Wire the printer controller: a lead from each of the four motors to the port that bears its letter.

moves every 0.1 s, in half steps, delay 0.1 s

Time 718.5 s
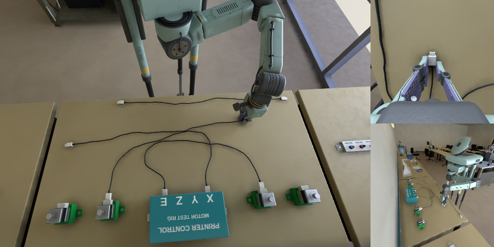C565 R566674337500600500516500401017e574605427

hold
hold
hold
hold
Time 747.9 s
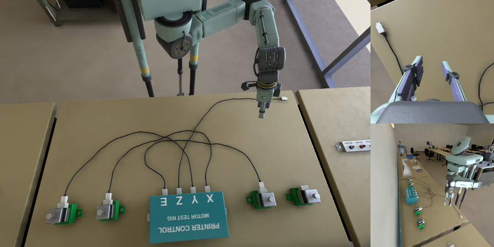C565 R583660343527595483467493406044e568615443

R583508570498468500500e473510542
R582508568498468500500e478510533
R574506561498472500500e480506529
R557504548498478498500
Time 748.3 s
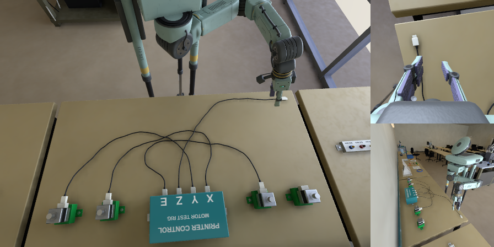C565 R602662358530595489491491401044e563618452

R536502531498486498500
hold
hold
R500500498
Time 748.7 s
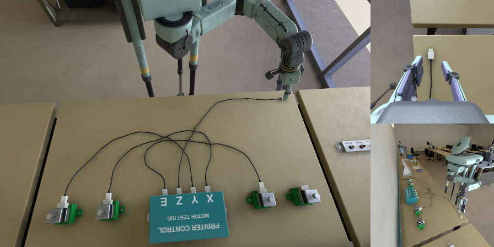C565 R610662366532594491502490401044e560619455

hold
R502504498502500506490
R504512498505498516500
R510520499506498524500
